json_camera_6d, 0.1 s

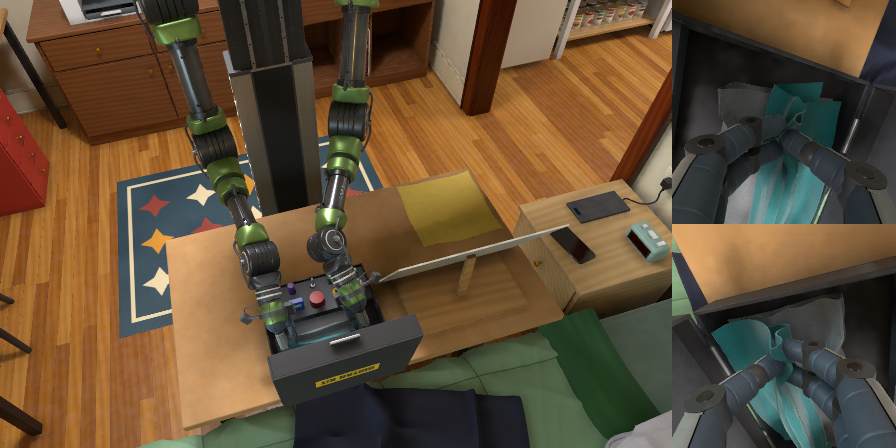R -112 296 1235, 26 79 56, -8 -56 83, 0, tips 0 -8 146, 12 5 147, -12 4 148. L 63 252 1261, 24 77 60, 44 46 -77, 0, tips 0 7 144, 12 -7 145, -12 -8 145. Base. Camera 1198, -4 -63 -77
{"right": {"position": [-0.112, 0.296, 1.235], "rotation": [-0.964, 0.255, 0.079, -0.080, -0.558, 0.826], "gripper": 0.000, "thumb": [0.000, -0.008, 0.146], "index": [0.012, 0.005, 0.147], "middle": [-0.012, 0.004, 0.148]}, "left": {"position": [0.063, 0.252, 1.261], "rotation": [0.866, -0.448, 0.222, 0.436, 0.462, -0.772], "gripper": 0.000, "thumb": [0.000, 0.007, 0.144], "index": [0.012, -0.007, 0.145], "middle": [-0.012, -0.008, 0.145]}, "base": [0.000, 0.000, 0.000]}

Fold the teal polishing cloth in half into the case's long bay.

{"right": {"position": [-0.117, 0.295, 1.257], "rotation": [-0.963, 0.258, 0.080, -0.078, -0.549, 0.832], "gripper": 0.000, "thumb": [0.000, 0.005, 0.140], "index": [0.012, -0.005, 0.142], "middle": [-0.012, -0.007, 0.142]}, "left": {"position": [0.059, 0.251, 1.283], "rotation": [0.866, -0.447, 0.225, 0.436, 0.451, -0.779], "gripper": 0.000, "thumb": [0.000, 0.000, 0.141], "index": [0.012, -0.001, 0.143], "middle": [-0.012, -0.002, 0.143]}, "base": [0.000, 0.000, 0.000]}
